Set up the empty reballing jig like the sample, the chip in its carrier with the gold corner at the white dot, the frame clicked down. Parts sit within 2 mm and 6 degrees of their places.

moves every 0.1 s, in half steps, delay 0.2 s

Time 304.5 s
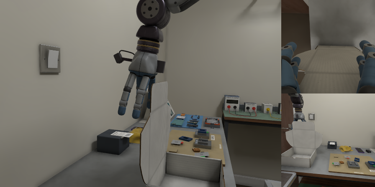C506 R496526392484599504526500597126t518426647i518574647m482574647r482426647e586423363

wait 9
R499500502
R493498512t500504500i500496500m500496500r500504500
R487498528500502500500t500507500i500493500m500493500r500507500
R485496551501508498500t500510500i500490500m500490500r500510500
R484494573503514500500t500510500i500490500m500490500r500510500
R489494592503522500500t500509500i500490500m500490500r500510500
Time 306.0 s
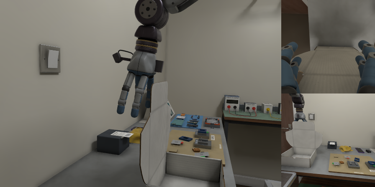C506 R494526396485599504527500596120t518432647i518568647m482568647r482432647e583423365

R498494603506528499500t500507500i500490500m500490500r500510500
R509494609507534500500t500505500i500489500m500489500r500511500
R516492609507536500500t500505500i500489500m500489500r500511500
R525494608507538500500t500506500i500489499m500489499r500511499
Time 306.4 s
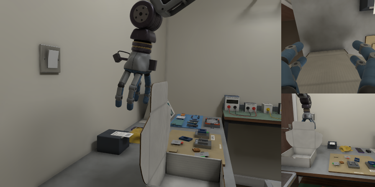C506 R493524420487599511547497588094t518444647i518554647m482554647r482446647e578425372

R531494605509540502500t500507500i500489494m500489494r500511494
R539494601510540503500t500508499i500489489m500489489r500511489
R543494599510540503500t500509497i500489486m500489486r500511486
R550496597509540504500t500509494i500490489m500490489r500510489
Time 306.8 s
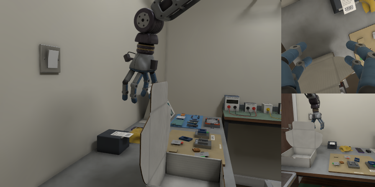C506 R498523440489598518568494573075t518450647i518541644m482541644r482459644e576427378

R555498593511542506500t500509491i500491494m500491494r500509494
R565496588511540506500t500509488i500497498m500497498r500503498
R570496584511540506500t500509489i500497499m500497499r500503499
R576496579511538508500t500509494r500502500
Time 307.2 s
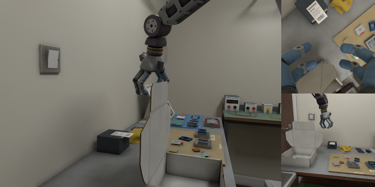C506 R512522463493596528589493546048t518464637i518528631m482528631r482472631e578427383

R582498571511536508500t500506500i500495498m500495498r500505498
R589498561511534508500t500506502i500483493m500483493r500517493
R595502553510530507500t500495501i500500501m500500501r500501500
R602502541508526506500t500498498i500504502m500504502r500496502
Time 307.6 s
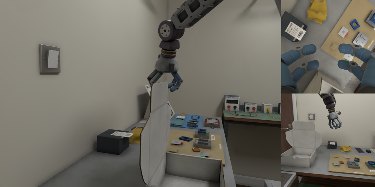C506 R527521478496593536597496522037t518472632i518525630m482525630r482475630e583427385

R604504527506522505500t500502497i500507503m500507503r500493503
R598504513505514504500t500504498i500504501m500504501r500496501
R584506500503508502500
R562502494503504500500
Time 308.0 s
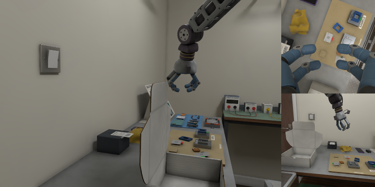C506 R552522486498591541600501504035t518474630i518525630m482525630r482475630e591425383

R541502495
R520502497
hold
R500500500
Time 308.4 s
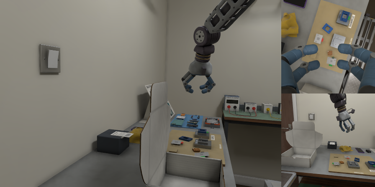C506 R561522485498591542600501502036t518474630i518526631m482526631r482475630e594424380

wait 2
R500506500
R497514500e497514500
R497526500e494526498
R497536500e494536498
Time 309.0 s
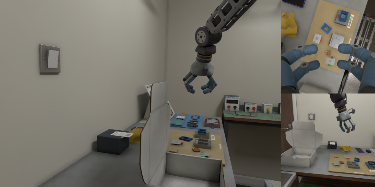C506 R561523485499591542600500502036t518474630i518526631m482526631r482475630e594425380

R500542500e494538498
R500550500e492540501
R500548500e493540502
R500544500e494540498
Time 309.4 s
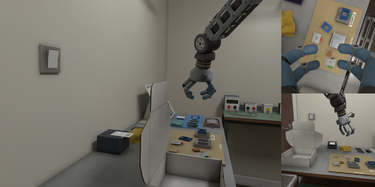C506 R561533485499591542600500502036t518474630i518526631m482526631r482475630e592433380

R500540500e495540496
R500540500e497540498
R501542498e496540499
R501540498e497540498
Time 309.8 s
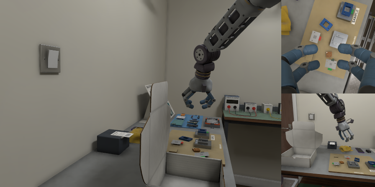C506 R561541485499591542600500502036t518474630i518526631m482526631r482475630e591442380

R500540500e497540498
R500540500e498540499
R502542501e497540500
R502540501e498540499
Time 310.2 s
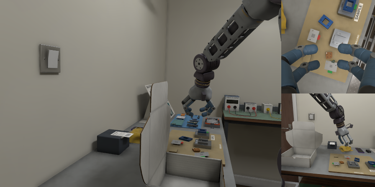C506 R561552485499591542600500502036t518474630i518526631m482526631r482475630e590451380

R500542500e498542499
R501540498e500542497
R500544500e500542500
R500542500e500542500
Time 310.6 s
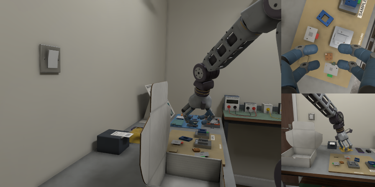C506 R561560485499591542600500502036t518474630i518526631m482526631r482475630e590460380

R500542500e501542498
R501540498e501542498
R500540500e501542498
R500540500e503542500
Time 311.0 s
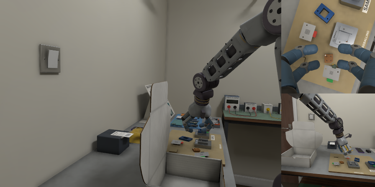C506 R561569485499591542600500502036t518474630i518526631m482526631r482475630e590469380

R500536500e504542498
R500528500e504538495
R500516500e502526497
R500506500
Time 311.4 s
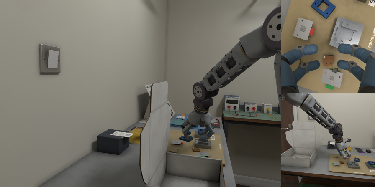C506 R561577485499591542600500502036t518474630i518526631m482526631r482475630e591478379

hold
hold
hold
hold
